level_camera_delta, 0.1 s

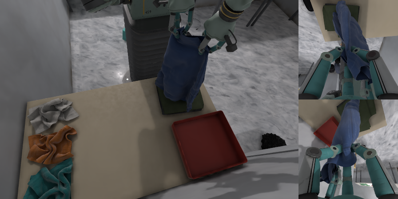R 150 409 504, 22 94 -24, 76 -1 65, 7, tips 0 -20 143, 11 -2 146, -3 -2 146. L 229 409 417, -7 99 8, -76 0 -65, 2, tips 0 10 147, 6 -5 148, -8 -4 148. Base. Camera 897, 4 90 44, 100 -5 0

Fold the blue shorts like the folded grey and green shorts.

R494501513502516502520t500518491i464488471m532485470 L478501501501516500536t500471481i465522467m534520470 B500500500
